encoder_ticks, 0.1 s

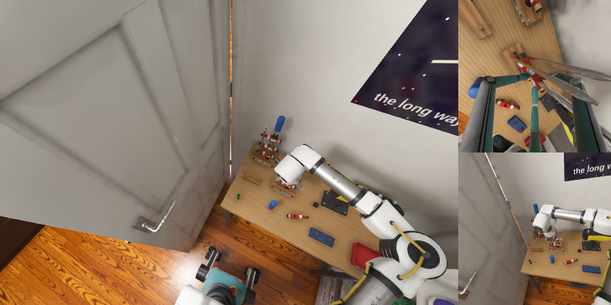R joints 118 32 -102 98 -102 88 -53, 653 -116 144, 38 -21 -90, 41 -84 37, 30, tips 0 -21 200, 18 12 201, -19 12 200. Torso joints 200. Base. Camera 216 21 983, 46 21 -86, 40 -91 -1
3391,2413,893,3162,883,3046,1442,30,0,-21,200,18,12,201,-19,12,200,200,0,0,2048

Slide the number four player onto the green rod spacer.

3394,2415,897,3168,885,3046,1448,36,0,-25,200,21,13,201,-22,14,200,200,0,0,2048
